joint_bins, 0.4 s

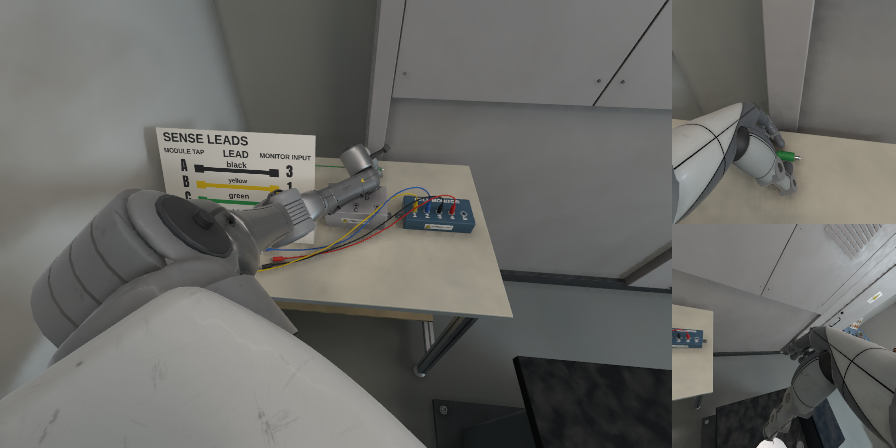R joints 94 62 -45 107 -100 103 -117, 544 -143 558, 0 0 -100, 100 0 0, 104, tips 9 -10 133, 25 112 135, 7 113 135, -11 113 131. L joints 32 32 -18 45 6 -32 96, 790 544 4, 52 -25 -82, -44 -90 0, 13, tips 16 -30 122, 18 -72 123, 7 -47 80, -11 -44 71. Torso joints 862. Base. Head 46 51. Camera 110 56 705, 44 45 -77, 72 -70 0

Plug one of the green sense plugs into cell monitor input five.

128 128 128 128 128 128 128 255 128 128 128 128 128 128 128 128 128 128 128 128 129 127 128 126 128 129 128 21 128 124 127 128 131 127 128 128 127 128 128 127 128 128 128 128 128 128
